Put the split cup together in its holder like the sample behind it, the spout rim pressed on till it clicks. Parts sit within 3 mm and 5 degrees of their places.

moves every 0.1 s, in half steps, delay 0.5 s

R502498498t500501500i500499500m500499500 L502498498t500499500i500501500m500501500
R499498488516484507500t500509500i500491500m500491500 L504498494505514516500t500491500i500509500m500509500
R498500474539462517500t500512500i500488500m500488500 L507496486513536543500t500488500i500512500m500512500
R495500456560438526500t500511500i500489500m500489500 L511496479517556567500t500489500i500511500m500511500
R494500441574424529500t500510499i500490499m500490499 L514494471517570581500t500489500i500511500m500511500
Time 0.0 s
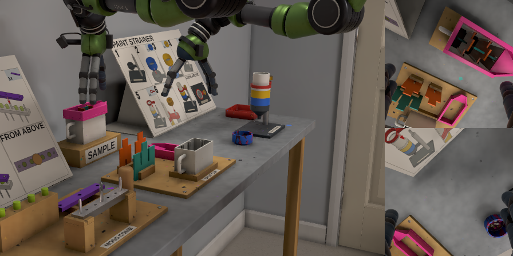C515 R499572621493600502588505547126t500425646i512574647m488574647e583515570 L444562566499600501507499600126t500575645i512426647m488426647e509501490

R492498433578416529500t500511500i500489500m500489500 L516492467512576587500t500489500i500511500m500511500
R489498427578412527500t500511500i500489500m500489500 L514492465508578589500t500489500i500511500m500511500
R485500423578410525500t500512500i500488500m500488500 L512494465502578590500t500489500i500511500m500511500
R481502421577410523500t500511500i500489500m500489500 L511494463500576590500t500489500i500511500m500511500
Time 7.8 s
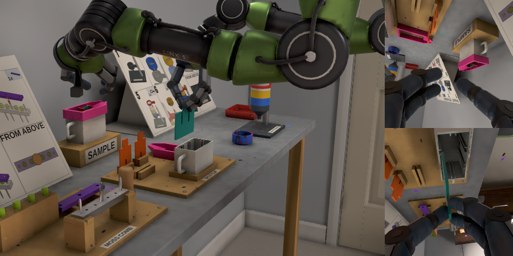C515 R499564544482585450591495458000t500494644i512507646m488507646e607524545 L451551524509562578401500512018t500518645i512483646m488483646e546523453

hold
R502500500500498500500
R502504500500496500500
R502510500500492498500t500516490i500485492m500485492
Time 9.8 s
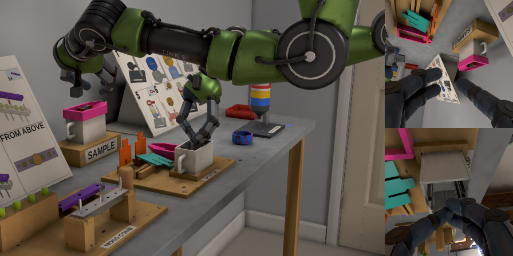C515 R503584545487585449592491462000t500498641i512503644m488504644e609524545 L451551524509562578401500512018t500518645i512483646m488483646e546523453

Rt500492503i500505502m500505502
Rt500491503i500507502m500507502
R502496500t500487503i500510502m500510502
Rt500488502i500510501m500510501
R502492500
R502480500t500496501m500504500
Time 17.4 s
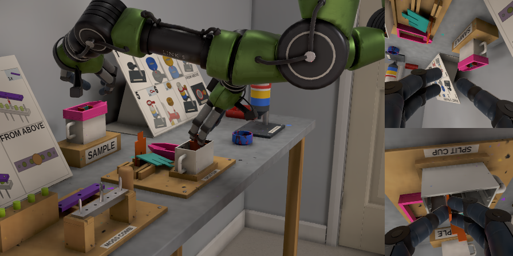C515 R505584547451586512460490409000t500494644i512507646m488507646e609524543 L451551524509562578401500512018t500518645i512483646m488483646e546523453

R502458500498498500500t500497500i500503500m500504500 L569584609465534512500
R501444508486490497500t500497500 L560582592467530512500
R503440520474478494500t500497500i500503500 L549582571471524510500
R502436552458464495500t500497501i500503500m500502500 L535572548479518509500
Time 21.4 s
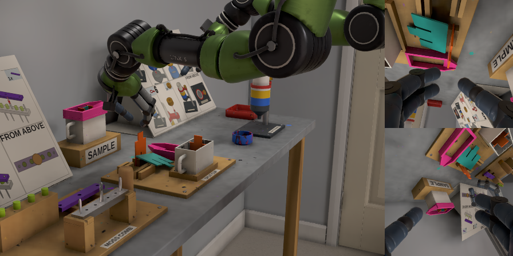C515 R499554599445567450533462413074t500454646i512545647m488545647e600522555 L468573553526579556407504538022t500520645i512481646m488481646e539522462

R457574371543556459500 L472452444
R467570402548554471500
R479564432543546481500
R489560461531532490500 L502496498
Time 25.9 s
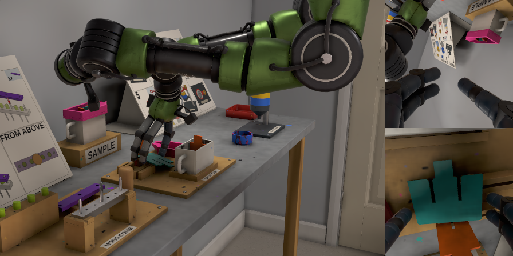C515 R477597554471596493458481411094t500444646i512555647m488555647e567512543 L453544523509525596403525503022t500520645i512481646m488481646e549524451

Rt500506500m500495500
Rt500506500i500495500m500495500
Rt500501500i500495500m500495500
R504502498t500502501i500499500m500499500
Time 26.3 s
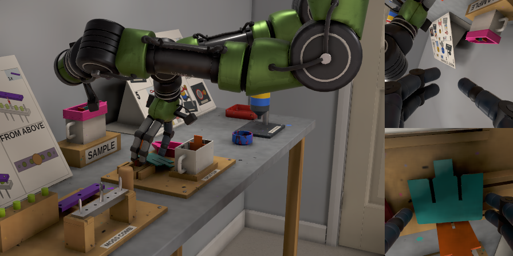C515 R477597555472596493458481411090t500445645i512552647m488552647e567512543 L453544523509525596403525503022t500520645i512481646m488481646e549524451

Rt500507501i500497500m500496500
Rt500512500i500494500m500493500
Rt500515500i500492500m500491500
hold
Ri500490500m500490500
hold
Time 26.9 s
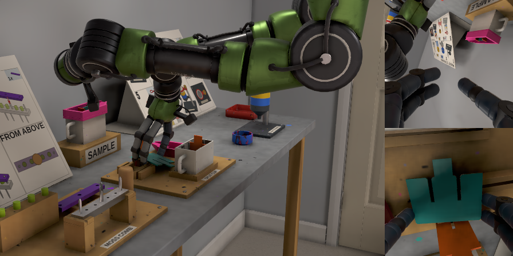C515 R477597554471595492459480411082t500448645i512548647m488547647e567512544 L453544523509525596403525503022t500520645i512481646m488481646e549524451

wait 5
R504494498
R504486498
R504476498
R506464498
R506454498
R508442499
R508424499
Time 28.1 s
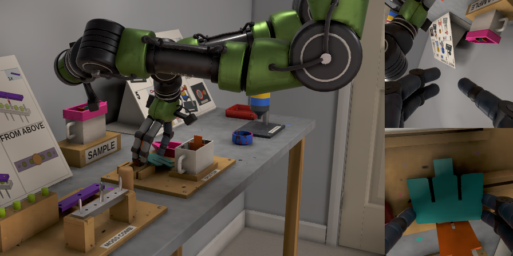C515 R477597554471595492459480411080t500450645i512547647m488547647e567512544 L453544523509525596403525503022t500520645i512481646m488481646e549524451

R508412497
R506426498
hold
hold
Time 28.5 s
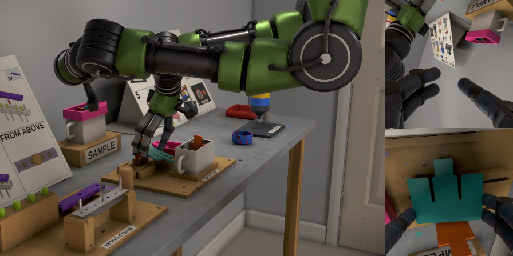C515 R477593554471595492459480411080t500450645i512547647m488547647e570513544 L453544523509525596403525503022t500520645i512481646m488481646e549524451

R502494500
hold
hold
R502478500495504508500
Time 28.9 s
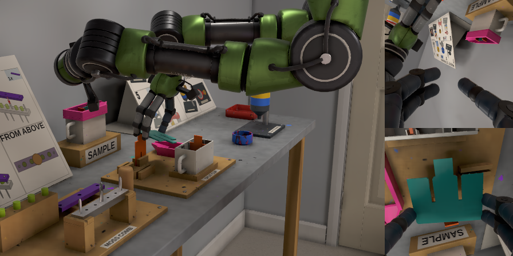C515 R478581554471595492459480411080t500450645i512547647m488547647e573515543 L453544523509525596403525503022t500520645i512481646m488481646e549524451

R502462502489510515500 Lt500494498i500504499m500504499
R504452504476522530500 Lt500498500i500502500m500502500
R504454506463534544500 Lt500492497i500506498m500506498
R501458508448546553500 L504498500t500502501i500499501m500499501
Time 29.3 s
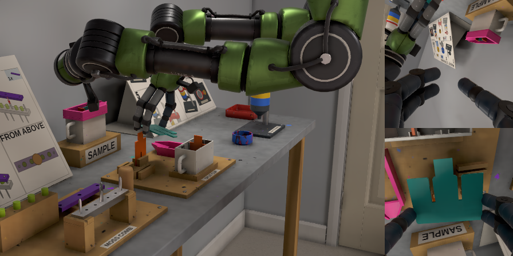C515 R478579554471595492459480411080t500450645i512547647m488547647e573515543 L453544523509525596403525503022t500520645i512481646m488481646e549524451

R497458510438556556500 Lt500502501i500499501m500499501
R493456512430562555500 Li500498501m500498501
R487456513426566551500
R483456515423568545500
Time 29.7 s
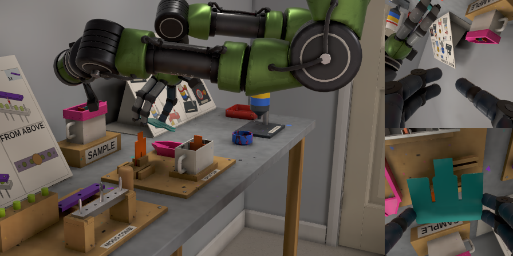C515 R478574554462592488455470416080t500450645i512547647m488547647e577516544 L453544523509525596403525503017t500517645i512483646m488483646e549524451

R481456515421568541500
R481458515417568535500
R481458515414566530500 L506496506
R479460515412564524500 L521486540
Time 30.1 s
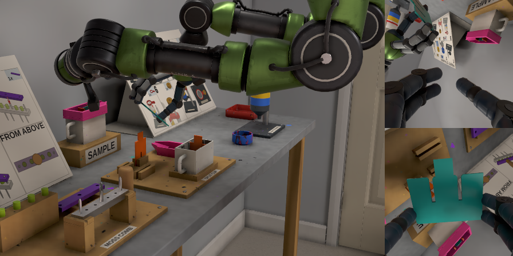C515 R476568555433570477449433446080t500450645i512547647m488547647e589521547 L453544523509525596403525503018t500518645i512483647m488483647e549524451

R481462513410562520500 L539476579498498500500
R483466511407560516500 L553466610500498500500
R487470509411556514500 L558462620
R492478505433540510500 L546470591
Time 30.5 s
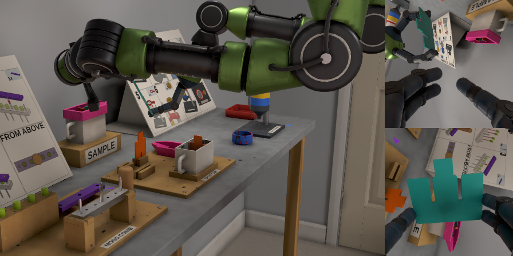C515 R472561557412545481455411498080t500450645i512547647m488547647e597522547 L453544523509525596403525503018t500518645i512483647m488483647e549524451

R498488502460522505500 L530480554
R500496500
L506496504
hold
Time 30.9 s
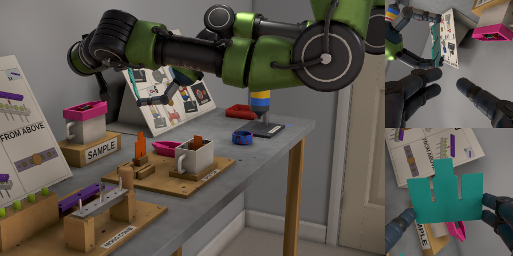C515 R469554559404529495473419552080t500450645i512547647m488547647e600523548 L458541535509526596403525502018t500518645i512483647m488483647e551524451

hold
hold
hold
L503510510502500500500
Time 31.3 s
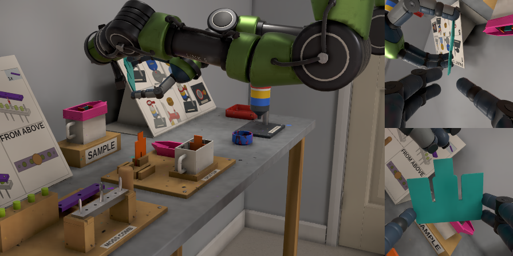C515 R468553560403526502483434573080t500450645i512547647m488547647e602523547 L462538544508526596403525502018t500518645i512483647m488483647e552524452

L505520520
L506528528
L508528529502500500500
L508522523
L507514515
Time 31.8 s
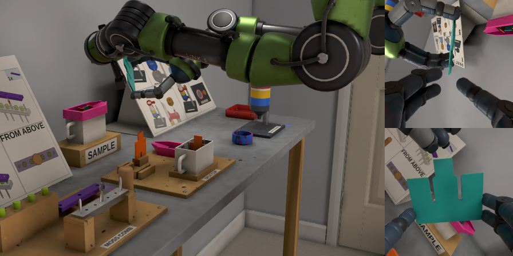C515 R468553560403526501483434573080t500450645i512547647m488547647e602523547 L462538544508526596403525502018t500518645i512483647m488483647e552524452

L503506508
hold
hold
hold
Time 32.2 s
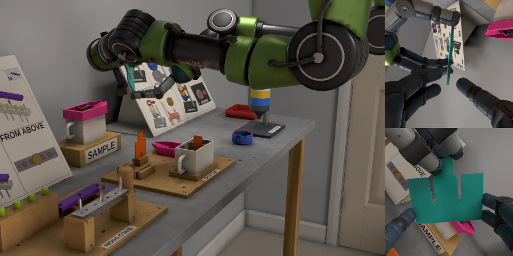C515 R468553560403526501483434573080t500450645i512547647m488547647e602523547 L463542548509524597403525502018t500518645i512483647m488483647e551524452

Lt500496500i500504500m500504500
Lt500495500i500505500m500505500
L504498498498498500500t500495500i500505500m500505500
Lt500495500i500505500m500505500
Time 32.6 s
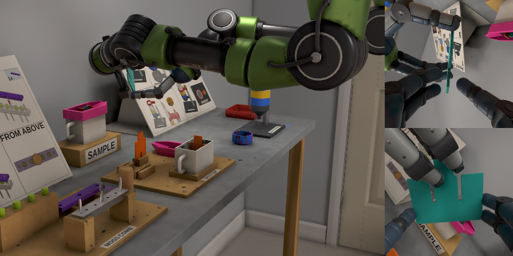C515 R468553560403526501483434573080t500450645i512547647m488547647e602523547 L463543550509524597403525502018t500518645i512483647m488483647e551524452

Lt500495500i500505500m500505500
L502500500500500500500t500495500i500505500m500505500
L502500500t500495500i500505500m500505500
Lt500497500i500503500m500503500
Lt500489494i500509496m500509496
Lt500478487i500517491m500517491
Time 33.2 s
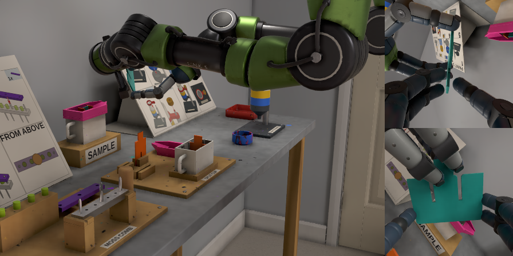C515 R468553560403526501483434573080t500450645i512547647m488547647e602523547 L463543549508525597403525502008t500513645i512488647m488488647e551524452

Lt500471480i500524486m500524486
hold
L502498498i500524487
Lt500473483m500524487
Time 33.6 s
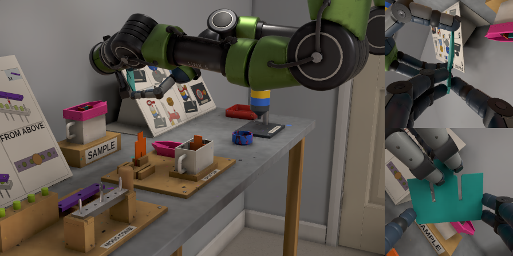C515 R468553560403526501483434573080t500450645i512547647m488547647e602523547 L463543549508525597403525502000t500509646i512492647m488492647e551524452

Rt500510500i500493500m500492500
Rt500503500i500498500m500497500
Rt500499500i500501500m500501500
Rt500498500i500502500m500502500
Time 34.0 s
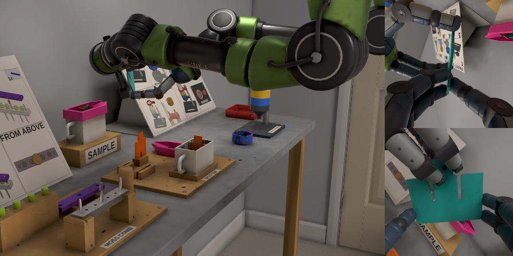C515 R468553560403526501483434573080t500450645i512547647m488547647e602523547 L463544550508525597403525502000t500506644i512493646m488493646e551524452

Rt500497500i500504500m500504500
Rt500496500i500505500m500505500
Rt500491500i500509500m500510500
Rt500493500m500508500
Rt500496500
hold
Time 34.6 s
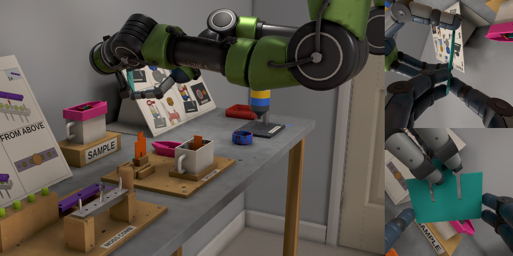C515 R468553560403526501483434573084t500448645i512549647m488549647e602523547 L463543550508525597403525502000t500506644i512493646m488493646e551524452

hold
Ri500501500
R504498500
R516494499
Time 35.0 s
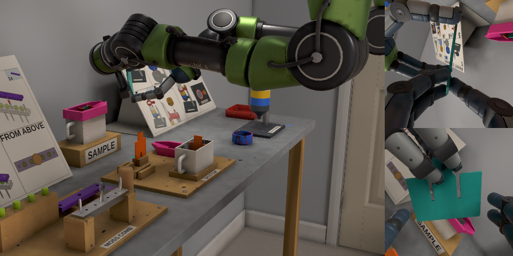C515 R468553560403526501483434573100t500440645i512558647m488558647e602523547 L463543549508525597403525502000t500506644i512493646m488493646e551524452

R532490498
R550484497
R562480498
R552486498
R532490498
Lt500474484i500524486m500525486
hold
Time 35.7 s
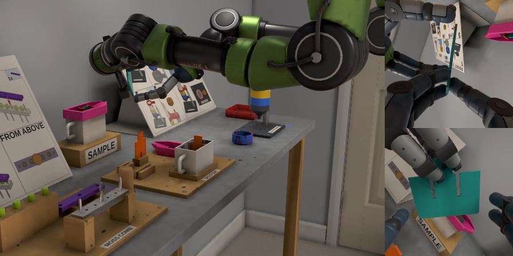C515 R470552560403526501483434573101t500440645i512558647m488558647e603523547 L463544550508525597403525502000t500506644i512493646m488493646e551524452

hold
hold
R512506495520492497500t500505500i500497500m500496500 L507502492494504504500
R521512491541482493500t500513500i500489500m500488500 L513506485487508507500
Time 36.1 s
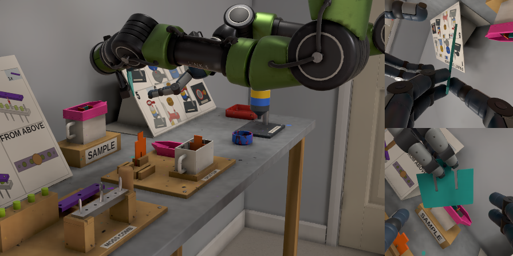C515 R477550560403526501483434573101t500440645i512558647m488558647e610524545 L463543549508525597403525502000t500506644i512493646m488493646e551524452

R529518488557472488500t500513500 L515510479483512509500
R531520486565468486500t500513500i500489500m500488500 L518512475481514511500
R533522486565466484500t500513500i500489500m500488500 L516514475481516511500
R537524484565466482500t500512500i500489500m500488500 L516514475481516511500
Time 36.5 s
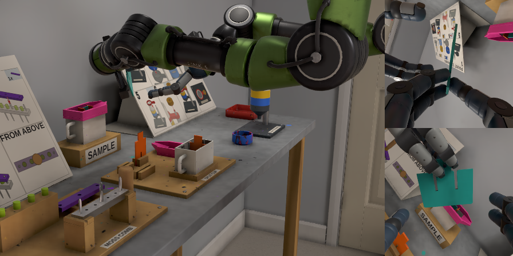C515 R477550560403526501483434573101t500440645i512558647m488558647e610524545 L463544550508525597403525502000t500506644i512493646m488493646e551524452

R541526483563466480500t500512500i500488500m500488500 L516514477481516511500
R543528481564464478500t500512500i500488500m500488500 L518512477479514511500
R546530479562464476500t500512500i500488500m500488500 L518512477479516511500
R544530479562462474500t500512500i500488500m500488500 L518512477479516511500
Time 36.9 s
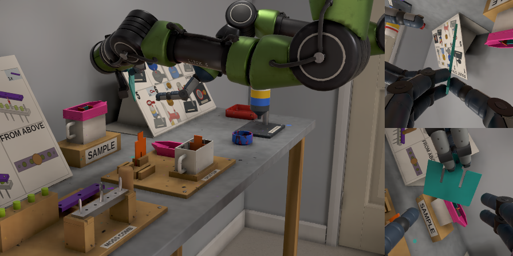C515 R481553558405531496471417548074t500455645i512547647m488546647e612524544 L465545547512533594402521505000t500506644i512493646m488493646e551524452

R544530479562462472500t500512500i500487500m500488500 L516514477481518511500
R544532479560462472500t500505500i500488500m500493500 L516514477481518509500
R544532479560464470500t500505500i500494500m500494500 L516514477481518509500
R542532479558464470500t500501500i500498500m500499500 L516512477481516509500
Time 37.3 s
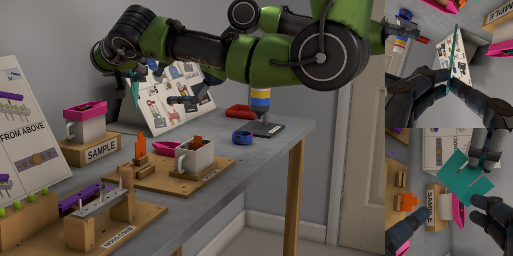C515 R487557555410543491456411512046t500469645i512533647m488532647e614524544 L468548543518544588402516511000t500506644i512493646m488493646e552524452

R540530479558464468500t500508498i500495498m500494498 L518512477481516509500
R537530480558464468500t500501500i500498500m500498500 L516512477483516509500
R533528482558464466500t500506498i500494498m500494498 L513510483487512507500
R529528484556466466500t500497501i500500501m500500501
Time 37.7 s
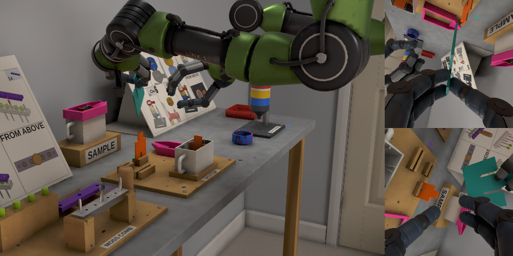C515 R494563552419558490446420473022t500481645i512519647m488520647e615524544 L470551539523553581403513519000t500506644i512493646m488493646e552524452

R521526485554470466500 L504502496496504502500
R517528487552474467500i500502501
R513528489548476469500 L502498500t500475485m500525485
R511526491544480473500
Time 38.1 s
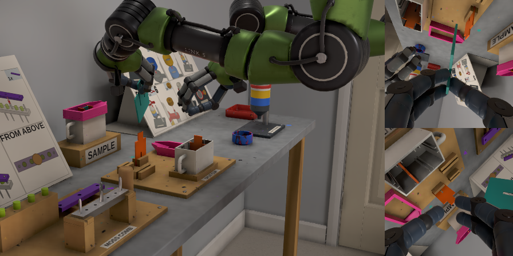C515 R500568549431572496443443441014t500485645i512516646m488516646e615524544 L472553536527562574404511526000t500506644i512493646m488493646e552524452

R509528493534484478500
R506528496525488484500
R504532498517492489500
R504534498511496493500
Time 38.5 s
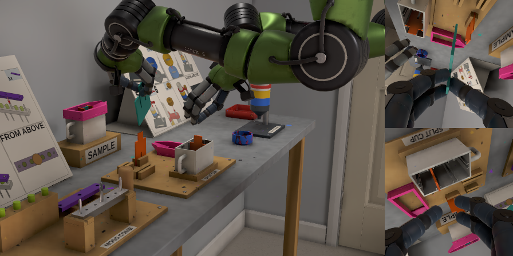C515 R504573548445583509447474419016t500483645i512516647m488516647e611524543 L473554535528564571405510528000t500506644i512493646m488493646e551524452

R502534498506498496500
R502532498
R502524500
hold
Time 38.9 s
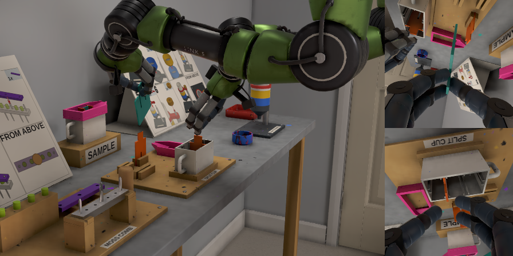C515 R505577547454586520453495412016t500483645i512516647m488516647e606524542 L473554535528564571405510528000t500506644i512493646m488493646e551524452

hold
hold
hold
R504500500500498500500t500505500i500494500m500495500
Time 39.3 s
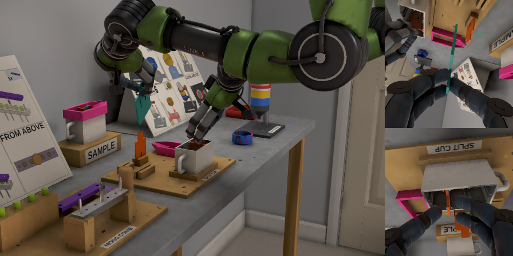C515 R505583547455586523454500411016t500483645i512516647m488516647e604523541 L473554535528564571405510528000t500506644i512493646m488493646e551524452

hold
Rt500505500i500494500m500494500
Rt500505500i500494500m500494500
Rt500505500i500494500m500494500
Rt500505500i500494500m500494500
R502500502496496502500t500501500i500498499m500498499
